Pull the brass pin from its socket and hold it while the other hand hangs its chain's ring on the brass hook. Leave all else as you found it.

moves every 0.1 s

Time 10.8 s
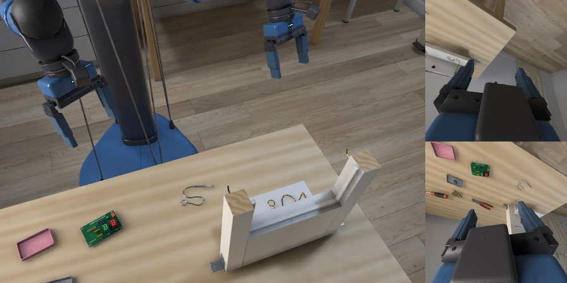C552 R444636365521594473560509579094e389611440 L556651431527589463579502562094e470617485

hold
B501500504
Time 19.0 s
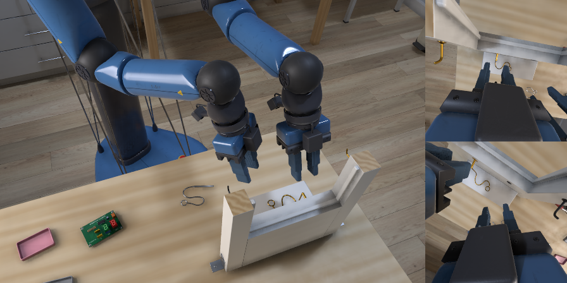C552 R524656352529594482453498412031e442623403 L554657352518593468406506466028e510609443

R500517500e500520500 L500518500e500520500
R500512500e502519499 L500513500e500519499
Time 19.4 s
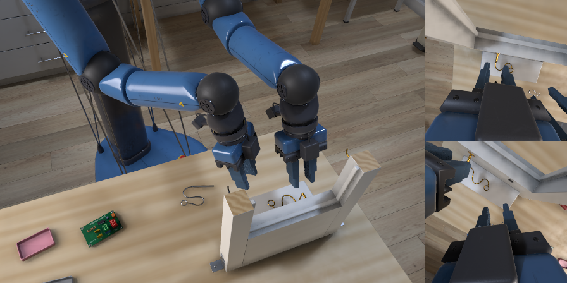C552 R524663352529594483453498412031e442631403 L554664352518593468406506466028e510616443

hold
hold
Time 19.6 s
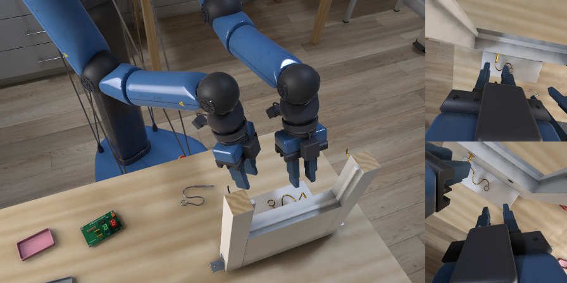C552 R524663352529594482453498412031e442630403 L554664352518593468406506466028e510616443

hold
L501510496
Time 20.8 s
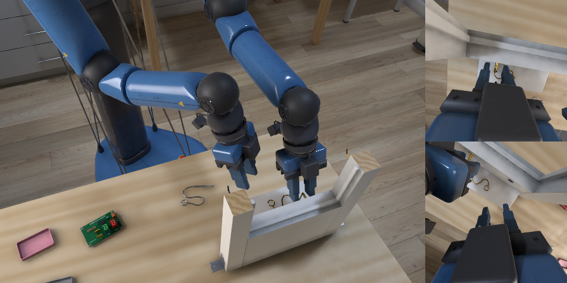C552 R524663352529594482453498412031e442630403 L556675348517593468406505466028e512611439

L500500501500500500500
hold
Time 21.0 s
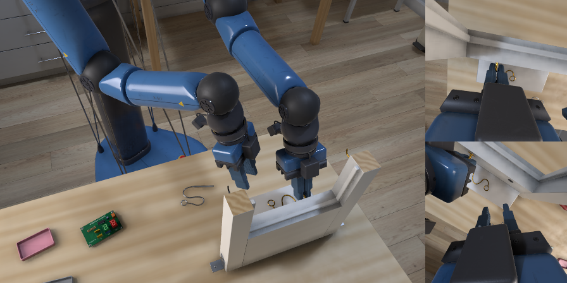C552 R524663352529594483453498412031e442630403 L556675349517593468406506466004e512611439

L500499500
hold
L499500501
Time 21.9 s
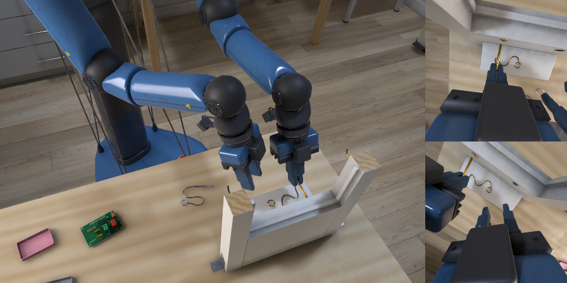C552 R528666353529594484455498411031e445629402 L555675360516593468405506468003e509621449

R530527496502496502500 L523510509500506503500
R530530493501496502500 L519508505500504502500
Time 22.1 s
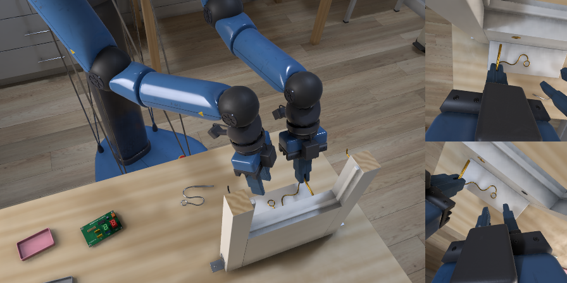C552 R535672352527595486458499409031e450625400 L560678362513594468404503472003e512620450

R524525493501497501500 L512504503500503501500
R516517494501498500500 L506502503
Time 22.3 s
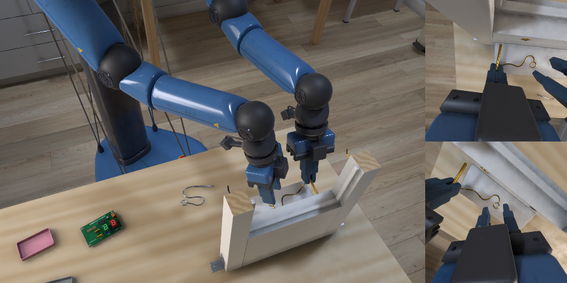C552 R541678351526596488460499408031e455621397 L563679362511594467403502474003e514619450

R508508497 L502499502
hold
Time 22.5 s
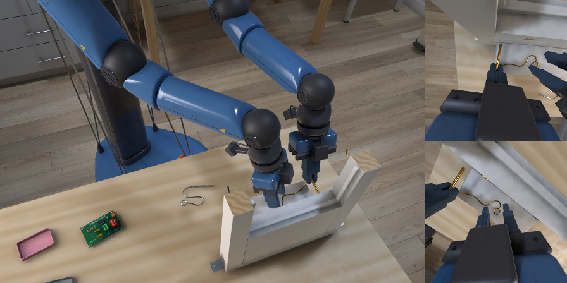C552 R543680350527596489461500408031e458619396 L564679363511594467403502475003e515619450

hold
hold
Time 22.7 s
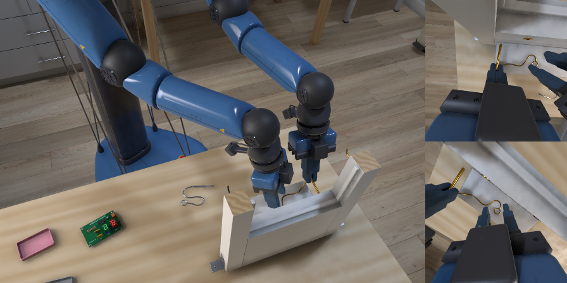C552 R542680350527596489461500408031e457619396 L564679363511594467403502475003e515619450

R500505500
R500509500500499500500
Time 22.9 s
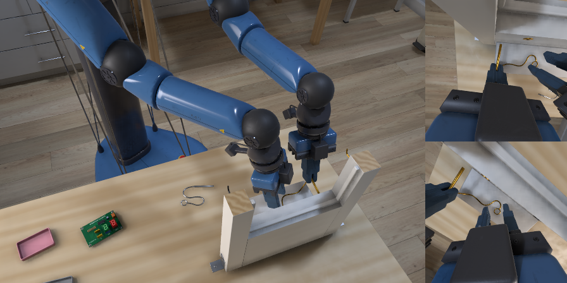C552 R543681350527596489461500408031e457619396 L564679363511594467403502475003e515619450

R500510500
R500508500
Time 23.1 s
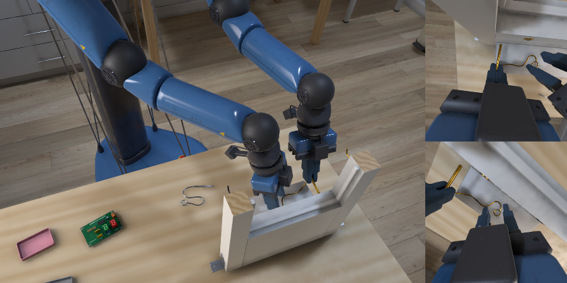C552 R543683350527596489462500407031e458618396 L564679363511594467403502475003e515619450

R499507501
R499505501
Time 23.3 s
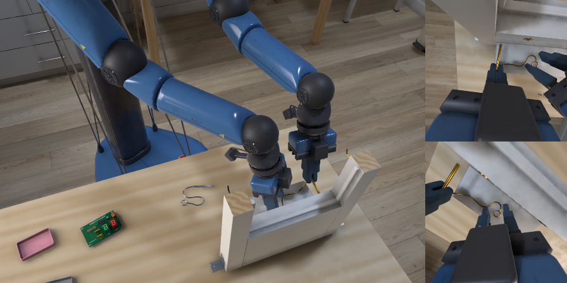C552 R543685350527596489462500407031e458618396 L564679363511594467403502475003e515619450

R500504500
R500503500
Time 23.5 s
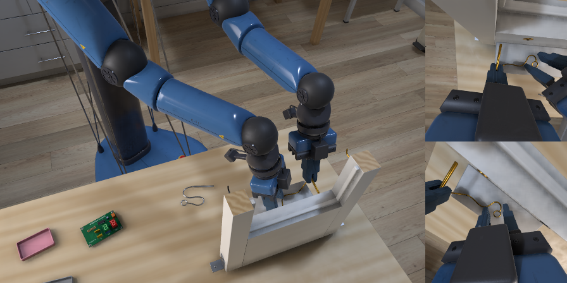C552 R542686350527596489462500407031e458618396 L564679363511594467403502475003e515619450

R500502500
R500503500
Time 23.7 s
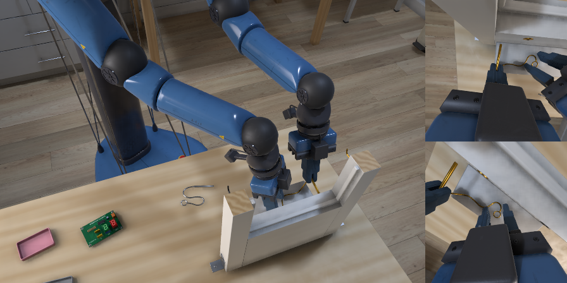C552 R543686350527596489462500407031e458618396 L564679363511594467403502475003e515619450

hold
hold
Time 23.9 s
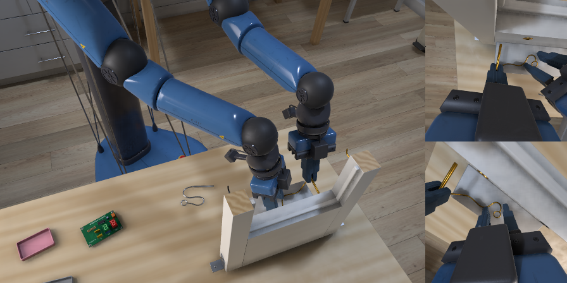C552 R543686350527596489462500407031e458618395 L563679363511594467403503475003e515619450

R499503500500500500480
R498502501
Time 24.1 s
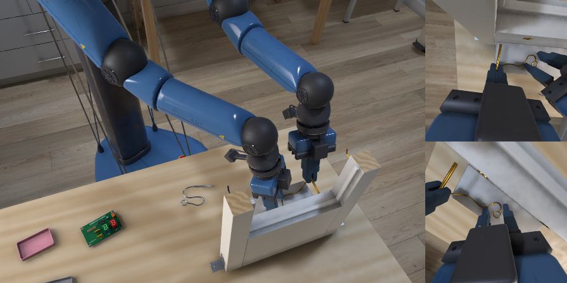C552 R543686350527596489462500407031e458618396 L564679363511594467403502475003e515619450

hold
hold
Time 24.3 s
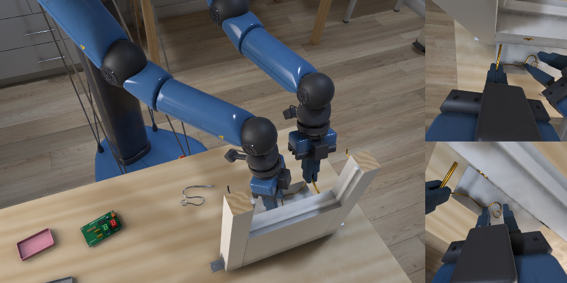C552 R543686350528595489462500407031e458618396 L564679363511594467403502475003e515619450

hold
hold
hold
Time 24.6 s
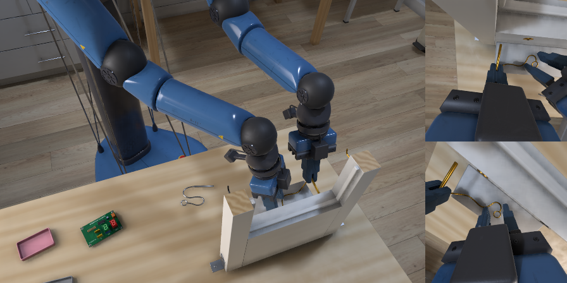C552 R543686350528595489462500407027e458618396 L564679363511594467403502475003e515619450

hold
R499502499
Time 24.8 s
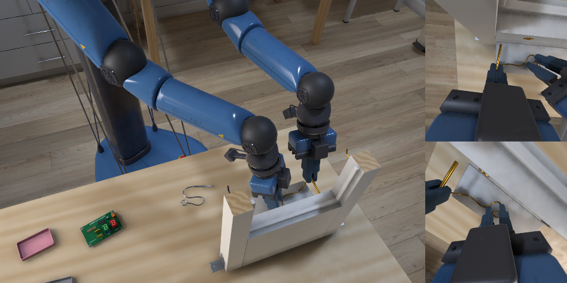C552 R543686350527595488462500407017e458619396 L564679363511594467403502475003e515619450

hold
R499502499500500501493
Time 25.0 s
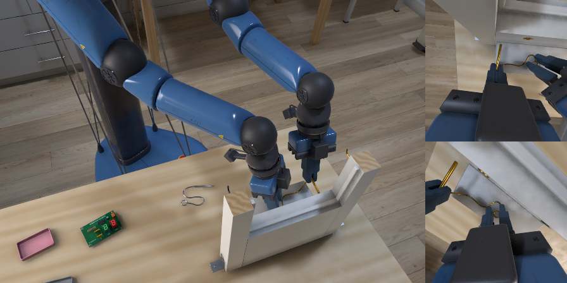C552 R542686350527595489462500407016e458618396 L564679363511594467403502475003e515619450

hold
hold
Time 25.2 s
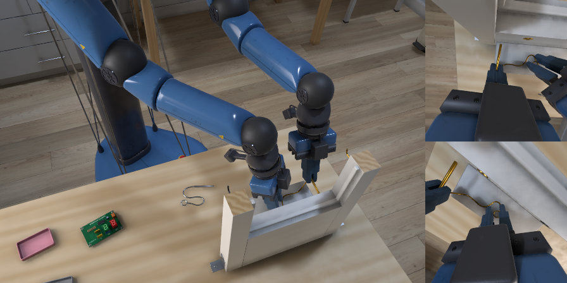C552 R542686350527596489462500407016e458618396 L564679363511594467403502475003e515619450

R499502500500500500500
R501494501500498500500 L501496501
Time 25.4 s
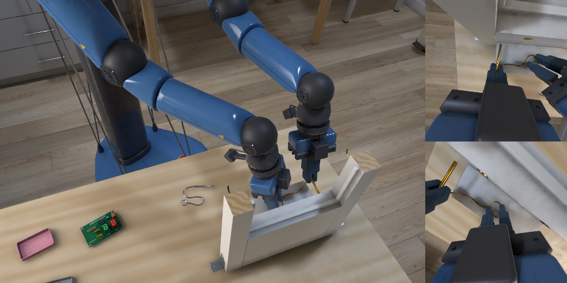C552 R542686350527596489462500407016e458618396 L564679363511594467403502475003e515619450

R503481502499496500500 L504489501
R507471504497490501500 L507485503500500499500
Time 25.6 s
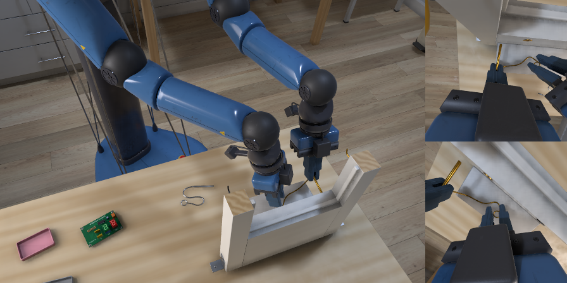C552 R543681350527596489467499406017e458619396 L565676363511594467403503475003e515619450

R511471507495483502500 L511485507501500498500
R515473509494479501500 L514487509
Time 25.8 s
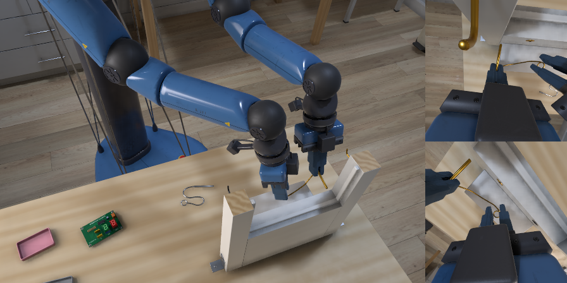C552 R545676352527596489477495403017e459618396 L567674364512594468403504475004e516619450

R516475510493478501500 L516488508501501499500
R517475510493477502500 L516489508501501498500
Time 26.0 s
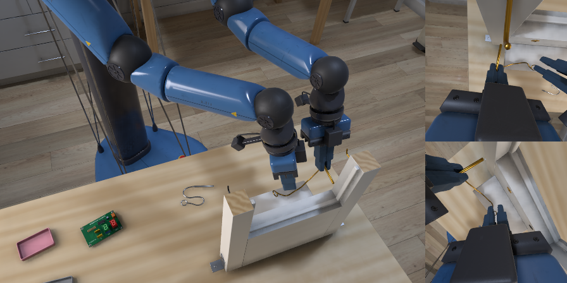C552 R550669354529595488498489401009e461616397 L571670367513594468403505476005e517618451

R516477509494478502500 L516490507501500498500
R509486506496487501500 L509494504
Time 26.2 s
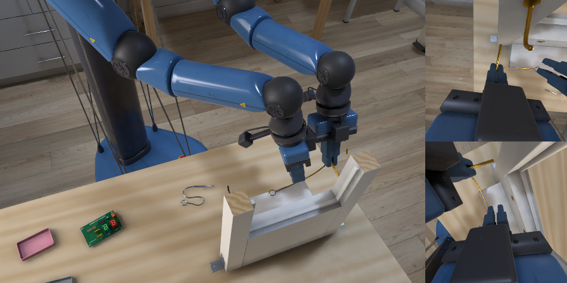C552 R553664356529595489513485402009e464614397 L574668368514594469403507475004e519618451

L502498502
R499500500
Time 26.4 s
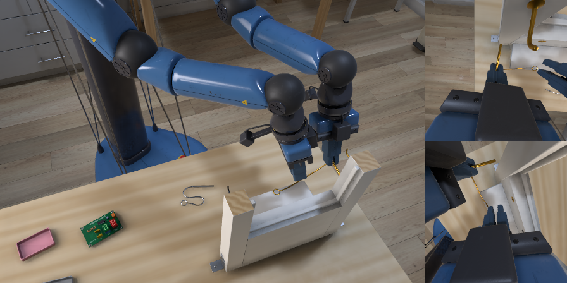C552 R553664356529595489514484402009e464614398 L575668368514594469403507475004e519618451

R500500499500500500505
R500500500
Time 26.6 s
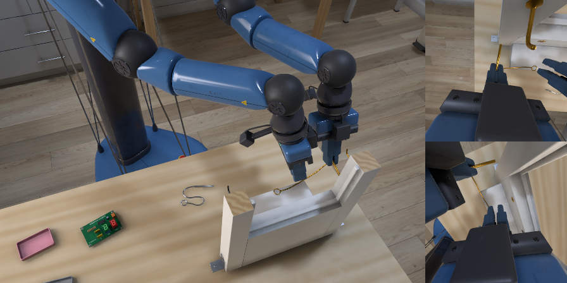C552 R553664356529595489514484402009e464614397 L574668368514594469403507475004e519618451

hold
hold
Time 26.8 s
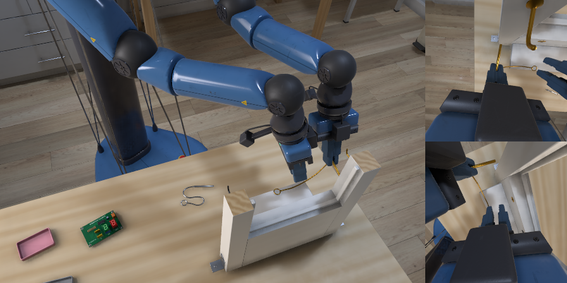C552 R553664356529595489514484402014e464614397 L574668368514594469403507475004e519618451

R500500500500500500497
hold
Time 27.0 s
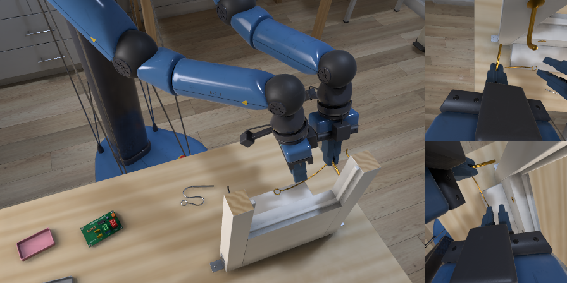C552 R553664356529595489514484402014e464614397 L574668368514594469403507475004e519618451

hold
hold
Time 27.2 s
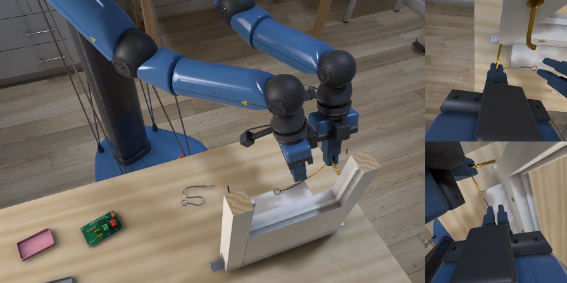C552 R553664356529595489514484402011e464614397 L574668368514594469403507475004e519618451

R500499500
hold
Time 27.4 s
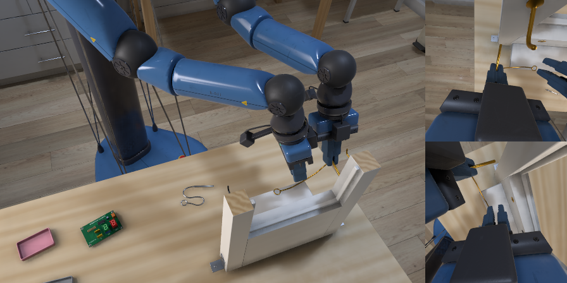C552 R553664356529595489514484402011e464614397 L574668368514594469403507475004e519618451

hold
hold
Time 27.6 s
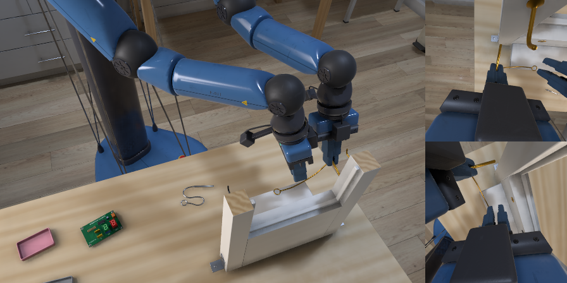C552 R553664356529595489514484402011e464614397 L574668368514594469403507475004e519618451

R493511503505505499520
R488524505509511499500
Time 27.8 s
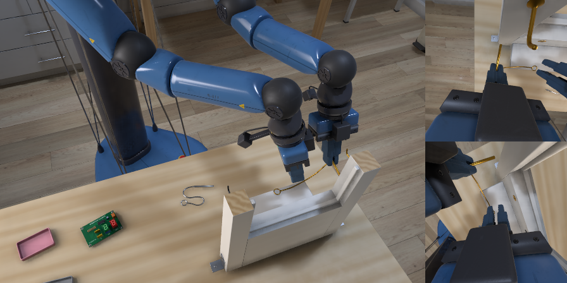C552 R551668357529595492509489401011e463614397 L574668368514594469403507475004e519618451

R486532505510512499500
R489533504508510499500
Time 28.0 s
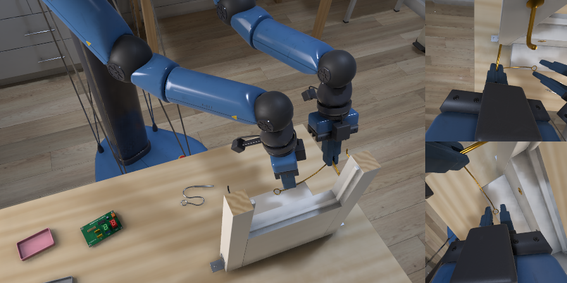C552 R549673358529596495502494400020e461616397 L574668368514594469403507475004e519618451

R492531503506507500500
R496524502503504500500
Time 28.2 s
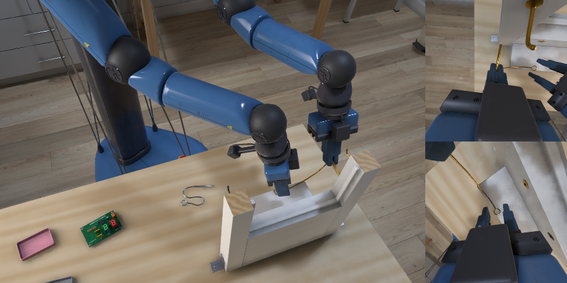C552 R547680358529596498496499400031e460617397 L574668368514594469403507475004e519618451

R498515501
R499509501
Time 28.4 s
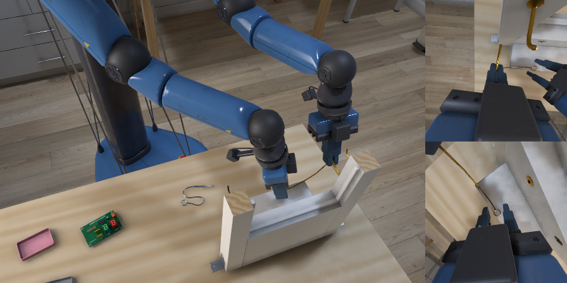C552 R547685359529596498495500400031e460617397 L574668368514594469403507475004e519618451

R500504500
R500503500
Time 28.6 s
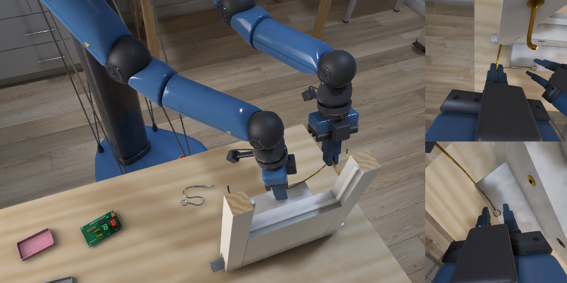C552 R547685359529596498495500400031e460617397 L574668368514594469403507475004e519618451

R500503500
R500502500
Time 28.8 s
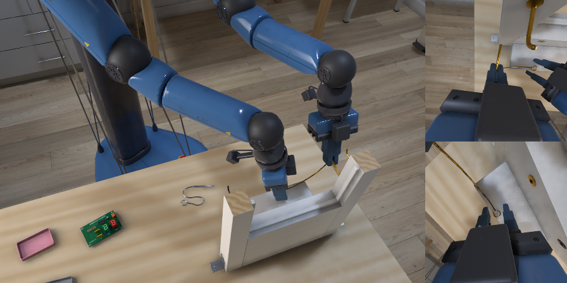C552 R547686359529596498495500400031e460617397 L574668368514594469403507475004e519618451

hold
hold
R500501500500500500481
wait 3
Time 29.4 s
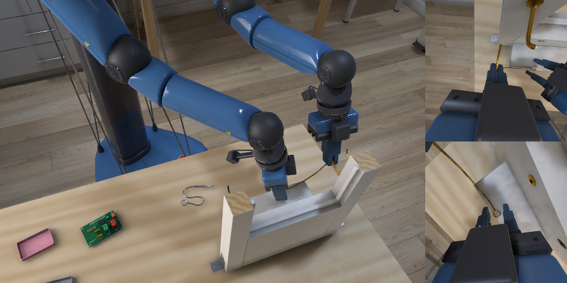C552 R547686359529596498495499400031e460617397 L574668368514594469403507475004e519618451

hold
hold
